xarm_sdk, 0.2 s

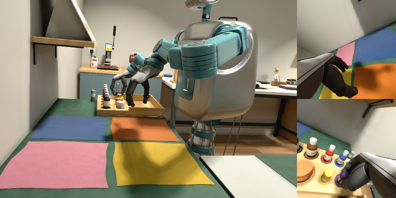R 432 -220 865, 7 16 -98, 90 -43 0, 22, tips 16 26 125, 21 63 126, 4 63 126. L 402 203 930, 0 0 -100, -82 -57 0, 60, tips 15 -10 124, 21 -85 125, 4 -84 125. Base. Camera 570 1006 1131, -24 -94 -22, -97 23 9
right.set_servo_cartesian([431.6, -219.6, 865.2, -179.8, -10.1, 64.8])
right.set_gripper_position(192)
right.move_thumb(15.6, 26.4, 124.7)
right.move_index(21.4, 63.4, 126.3)
right.move_middle(4.1, 62.8, 125.7)
left.set_servo_cartesian([401.7, 203.0, 930.0, -179.9, 0.1, -55.1])
left.set_gripper_position(528)
left.move_thumb(14.9, -9.7, 124.4)
left.move_index(20.9, -84.5, 125.3)
left.move_middle(4.3, -84.3, 125.3)
base.move(0.0, 0.0, 0.0)

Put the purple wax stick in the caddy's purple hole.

right.set_servo_cartesian([431.6, -219.7, 865.2, -179.8, -10.1, 64.8])
right.set_gripper_position(301)
right.move_thumb(15.6, 19.3, 124.7)
right.move_index(21.4, 71.9, 126.3)
right.move_middle(4.1, 70.7, 125.7)
left.set_gripper_position(530)
left.move_thumb(15.1, -9.7, 124.4)
left.move_index(20.9, -84.7, 125.3)
left.move_middle(4.3, -84.1, 125.3)
